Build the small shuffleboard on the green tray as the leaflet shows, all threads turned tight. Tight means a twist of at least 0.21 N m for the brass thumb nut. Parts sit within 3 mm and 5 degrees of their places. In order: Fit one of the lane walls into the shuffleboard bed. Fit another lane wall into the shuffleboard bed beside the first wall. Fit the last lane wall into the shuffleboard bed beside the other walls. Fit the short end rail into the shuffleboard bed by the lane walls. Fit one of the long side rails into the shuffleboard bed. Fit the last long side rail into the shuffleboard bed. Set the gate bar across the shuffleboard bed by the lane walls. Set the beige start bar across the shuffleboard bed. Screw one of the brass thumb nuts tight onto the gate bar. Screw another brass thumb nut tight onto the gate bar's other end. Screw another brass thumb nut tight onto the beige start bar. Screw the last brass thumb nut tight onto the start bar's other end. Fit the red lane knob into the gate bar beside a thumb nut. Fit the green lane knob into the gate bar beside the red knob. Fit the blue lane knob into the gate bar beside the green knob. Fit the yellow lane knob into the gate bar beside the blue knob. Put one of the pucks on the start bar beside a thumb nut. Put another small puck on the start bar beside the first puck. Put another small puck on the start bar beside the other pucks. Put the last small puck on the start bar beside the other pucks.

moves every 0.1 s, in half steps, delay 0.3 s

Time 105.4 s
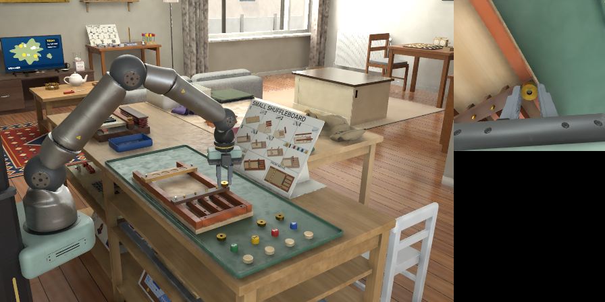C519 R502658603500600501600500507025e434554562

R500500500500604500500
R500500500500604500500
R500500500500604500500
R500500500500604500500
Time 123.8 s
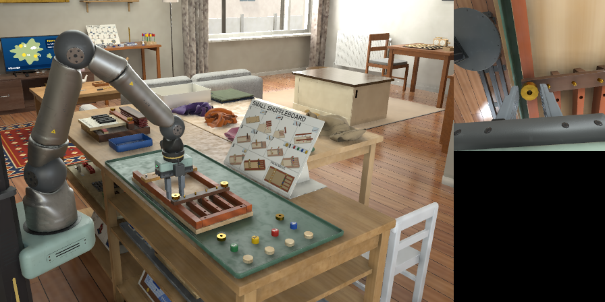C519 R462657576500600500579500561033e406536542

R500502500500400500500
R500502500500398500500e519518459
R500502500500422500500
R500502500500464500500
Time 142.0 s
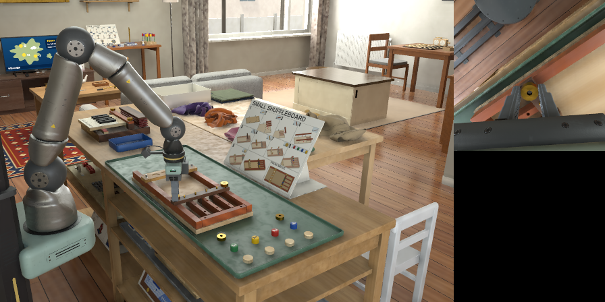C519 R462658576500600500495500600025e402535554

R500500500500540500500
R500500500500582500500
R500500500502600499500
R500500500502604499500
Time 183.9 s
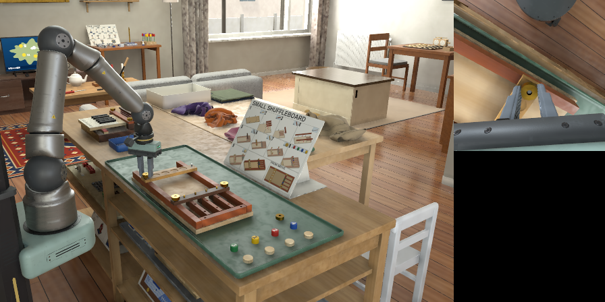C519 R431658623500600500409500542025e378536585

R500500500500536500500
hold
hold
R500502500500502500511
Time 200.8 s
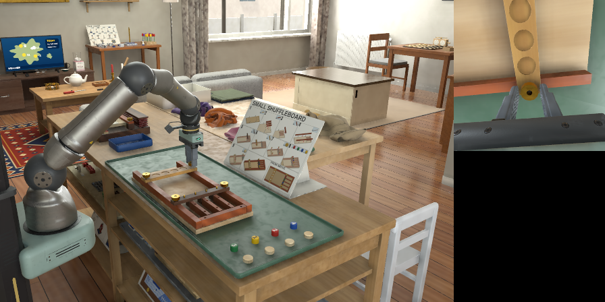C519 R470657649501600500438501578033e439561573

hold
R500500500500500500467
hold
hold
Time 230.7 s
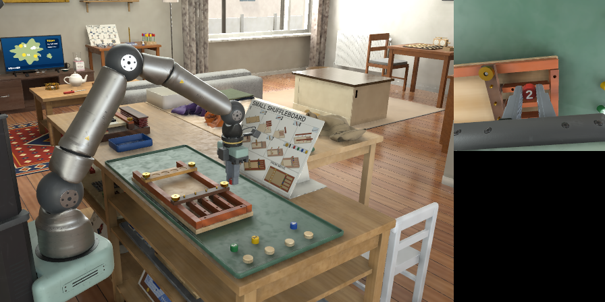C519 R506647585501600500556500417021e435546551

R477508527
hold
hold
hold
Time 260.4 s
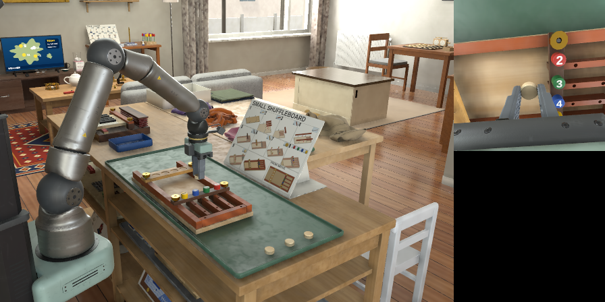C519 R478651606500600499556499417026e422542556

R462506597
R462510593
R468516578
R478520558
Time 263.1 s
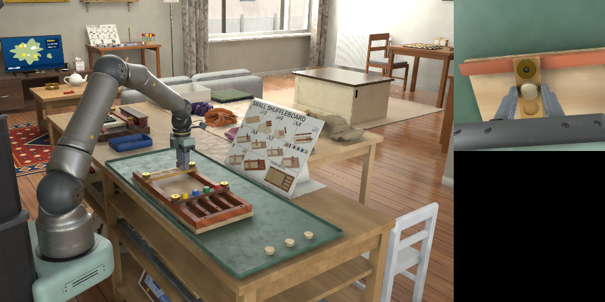C519 R463657644500600500557500418037e418556578

R561496418
R563498417
R563500417
R561500418
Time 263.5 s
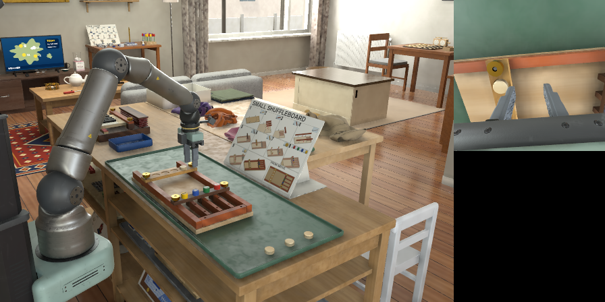C519 R473651630500600499556499417044e421550570

R561500418
R561500418
R561500418
R563500417
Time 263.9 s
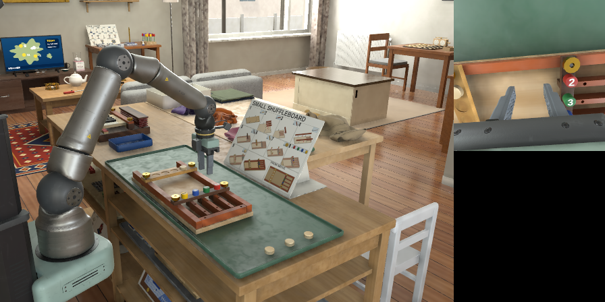C519 R487650612500600499557500418044e426547562

R563500417
R561500418
R561500418
R563500417502500499500
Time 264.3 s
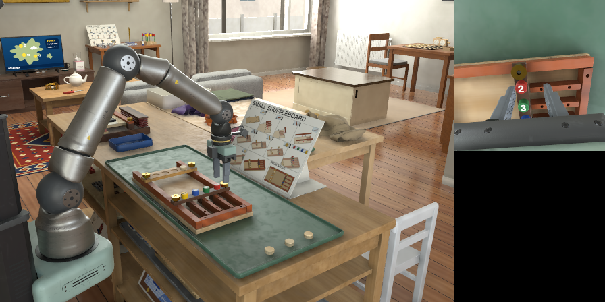C519 R501650594500600499557500418044e432547555

R563500417
R561500418
R562500419e537518483
R561500418
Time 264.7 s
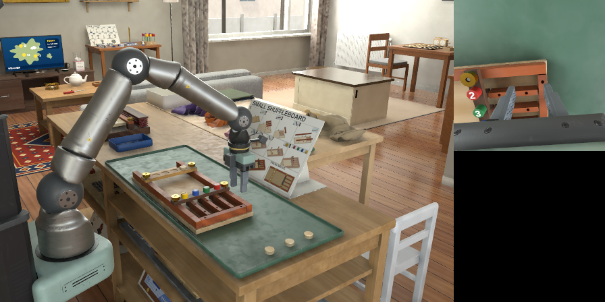C519 R515650575500600500557500418044e440548549

R561500418
R561504418
R561510418
R561520421
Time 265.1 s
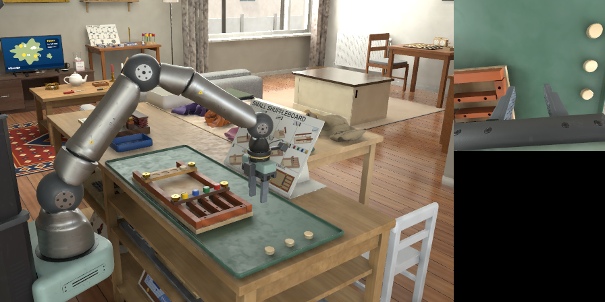C519 R529650557500600500557500418044e449552544

R554532428
R538544447
R523546471
R511530487
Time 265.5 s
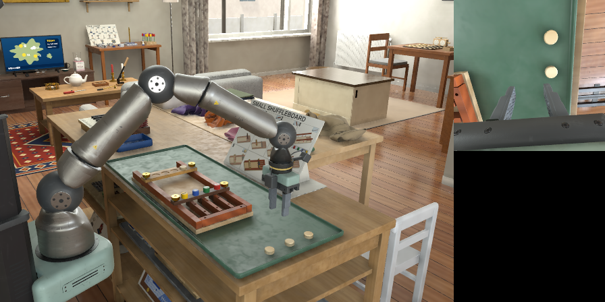C519 R543653539500600500557500418044e460559538

hold
hold
hold
R500526500
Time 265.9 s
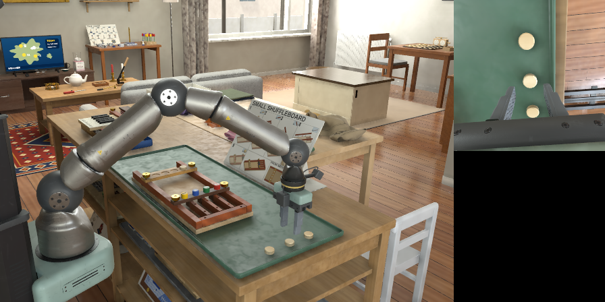C519 R549661531500600500557500418044e467565534

R500550500498502501500
R500550500
R500534500
R499518498
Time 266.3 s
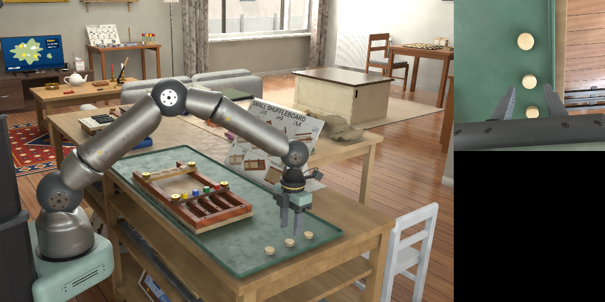C519 R549663531500600500557500417044e467566534

hold
R498500501
R498500501500500500460
R500500500500500500460
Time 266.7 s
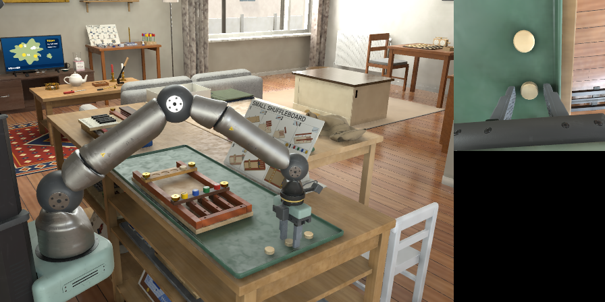C519 R549672531500600499556500417044e470570535

R500500500500500500468
R500500500
hold
hold
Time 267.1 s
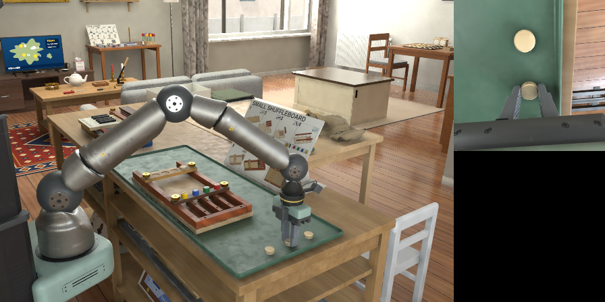C519 R549672531500600499556500417026e470570535

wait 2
R498468504
R493436510
R477424527
R462430546
R449444562
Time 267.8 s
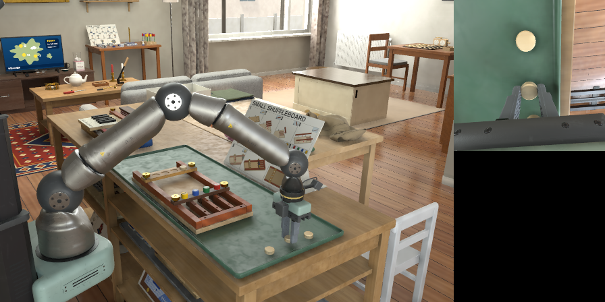C519 R549667531500600500556500417026e469568535

R439464572
R435482577
R432492580
R432498580
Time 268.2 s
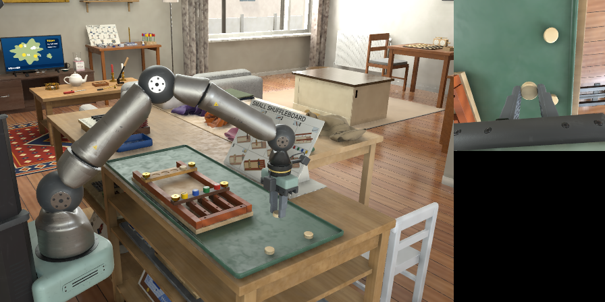C519 R539653542500600499556499417026e458558538

R432500580
R434500579
R432500580
R432500580
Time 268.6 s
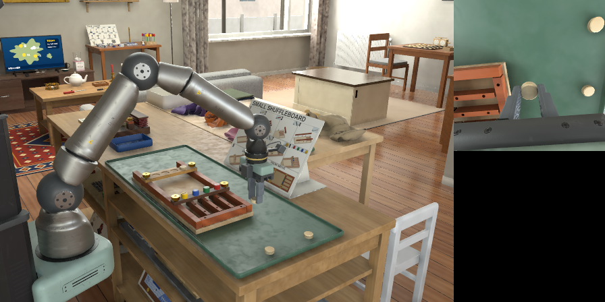C519 R524651560500600499556499417026e447550544

R432500580
R432500580e460492527
R432500580e461494528
R432500580
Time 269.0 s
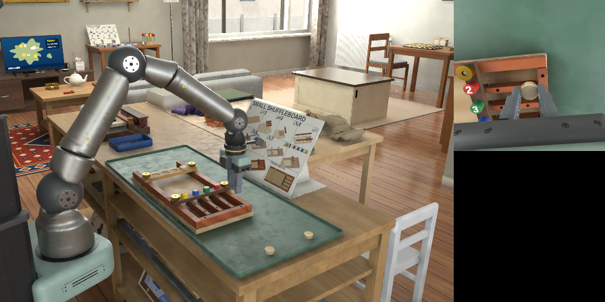C519 R508651578500600499556499417026e437546549

R434500579
R432500580
R432500580
R432500580
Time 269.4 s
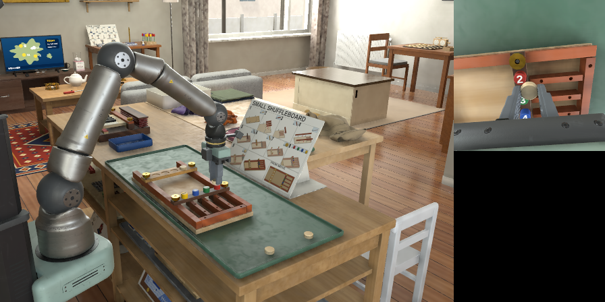C519 R493651595500600499556499417026e428545555

R434500579
R433500581
R433502581
R434506579
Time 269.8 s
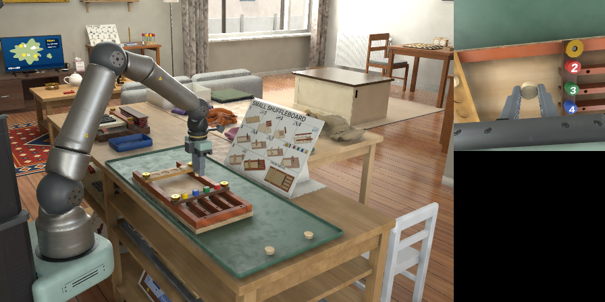C519 R477651613500600499556499417026e422545560

R436508575
R446516565
R460520547
R479514523
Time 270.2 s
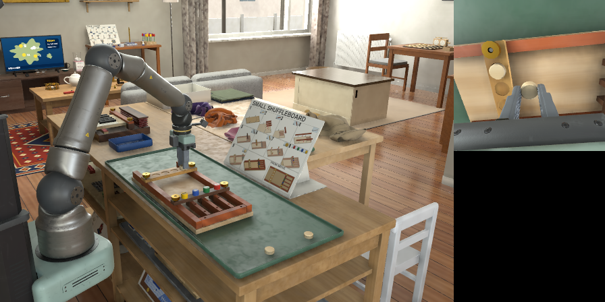C519 R462652631500600499556499417026e416547567

hold
hold
hold
R500500500
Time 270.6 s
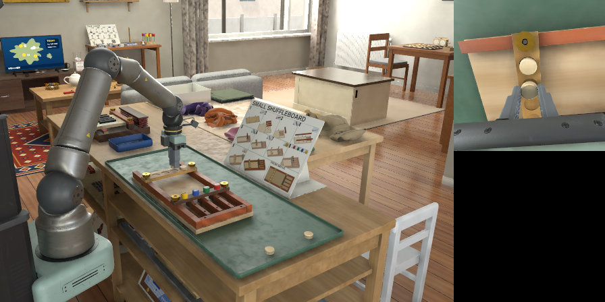C519 R454655639500600499556500417026e414551573

R500506500
R499518498
R499522498
R499518498
R500510500
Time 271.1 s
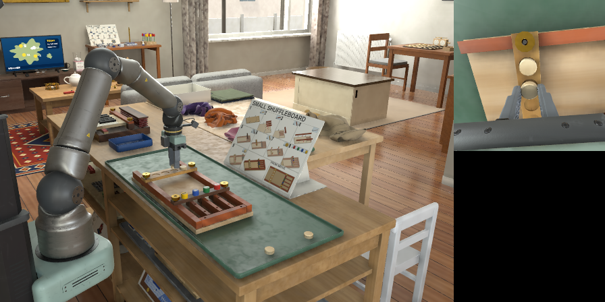C519 R455656639500600499556500417026e414551573

R500506500
hold
hold
R500506500500500500511
hold
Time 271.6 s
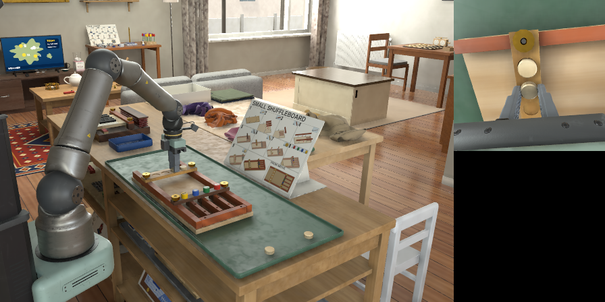C519 R454659639500600500556500417026e414552574

hold
hold
hold
hold
R502472496
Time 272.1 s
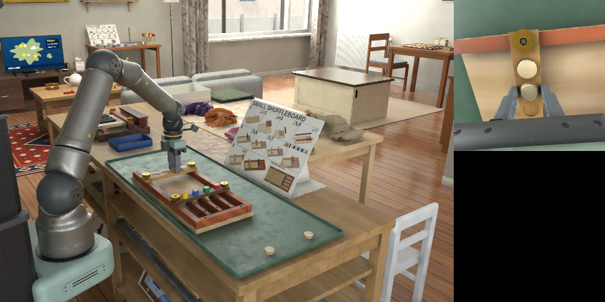C519 R454660639500600500556500417037e414552574

R508446487
R528456457
R548480427500500500507
R558492413
R556496414
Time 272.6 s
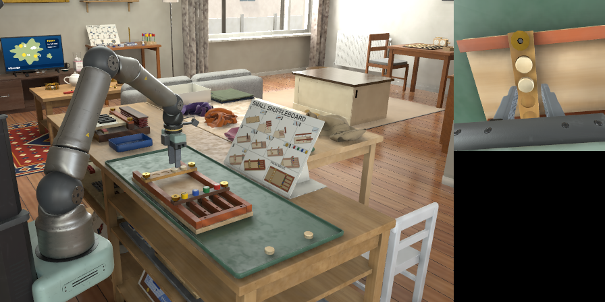C519 R456652636500600500556500417037e414549571

R556500414
R556498414
R558500413
R558500413
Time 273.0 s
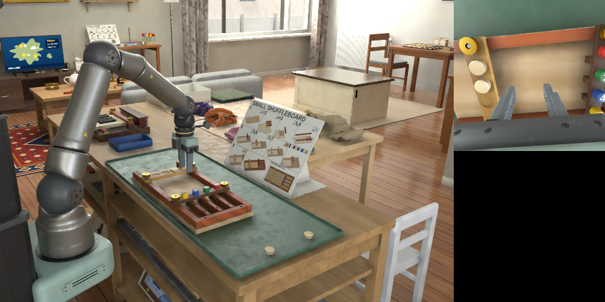C519 R469651618500600500556500417044e417544562

R555500412
R556500414
R556500414
R556500414
